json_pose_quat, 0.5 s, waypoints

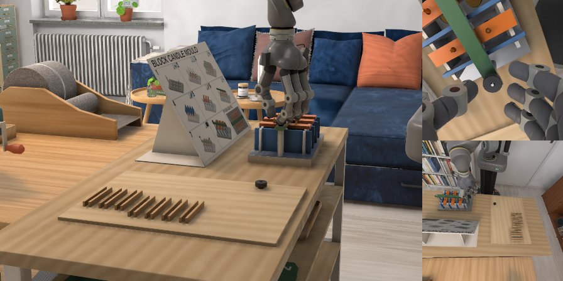R 501 -85 916, 0 0 -100, -93 38 0, 36, tips 0 -31 176, 30 28 178, 0 29 178, -30 28 178. Camera -26 1428 1264, 41 -87 -26, -90 -43 -1
{"arm": {"position": [0.501, -0.085, 0.916], "rotation": [0.001, 0.558, -0.830, 0.002], "gripper": 0.036, "thumb": [0.000, -0.031, 0.176], "index": [0.030, 0.028, 0.178], "middle": [0.000, 0.029, 0.178], "ring": [-0.030, 0.028, 0.178]}}

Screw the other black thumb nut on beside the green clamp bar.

{"arm": {"position": [0.490, -0.010, 0.917], "rotation": [0.002, 0.661, -0.751, -0.002], "gripper": 0.037, "thumb": [0.000, -0.032, 0.176], "index": [0.030, 0.029, 0.178], "middle": [0.000, 0.030, 0.178]}}
